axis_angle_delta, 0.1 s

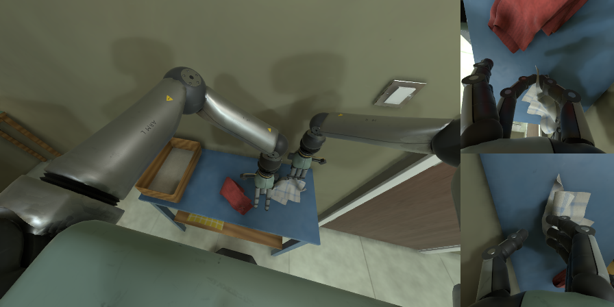R 586 -192 82, 0 0 -100, -100 -6 0, 31, tips 0 -25 145, 23 23 147, 0 23 147, -23 23 147. L 459 -44 76, 0 0 -100, 99 17 0, 0, tips 0 8 144, 23 -78 145, 0 -5 148, -23 -87 141. Base. Camera 130 16 729, 60 14 -79, 23 -97 0

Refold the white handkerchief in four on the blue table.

right position: -2.8 -1.9 1.5; rotation: 0.01 0.04 -1.00 2.3; gripper: 3.0; thumb: 0.0 0.0 0.0; index: 0.0 0.0 0.0; middle: 0.0 0.1 0.0
left position: 0.0 0.0 0.0; thumb: 0.0 -2.4 -1.4; index: 0.0 0.0 0.0; middle: 0.0 4.0 -2.8; ring: 0.0 0.0 0.0
base: 0.0 0.0 0.0
